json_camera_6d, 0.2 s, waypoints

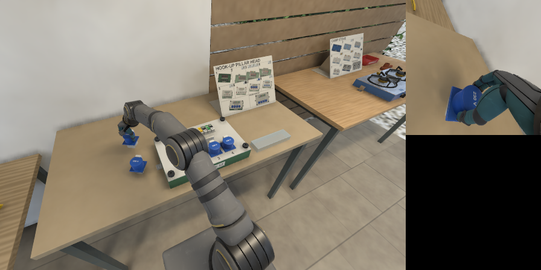R -342 7 790, 0 71 70, -83 -40 40, 44, tips 13 9 104, 18 66 105, 4 66 105. Base. Camera 665, 0 -71 -70
{"arm": {"position": [-0.342, 0.007, 0.790], "rotation": [-0.563, 0.579, -0.589, -0.826, -0.396, 0.401], "gripper": 0.044, "thumb": [0.013, 0.009, 0.104], "index": [0.018, 0.066, 0.105], "middle": [0.004, 0.066, 0.105]}, "base": [0.000, 0.000, 0.000]}

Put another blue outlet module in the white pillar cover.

{"arm": {"position": [-0.318, -0.030, 0.745], "rotation": [-0.504, 0.606, -0.616, -0.864, -0.354, 0.359], "gripper": 0.029, "thumb": [0.014, 0.037, 0.098], "index": [0.017, 0.047, 0.101], "middle": [0.004, 0.055, 0.103]}, "base": [0.000, 0.000, 0.000]}
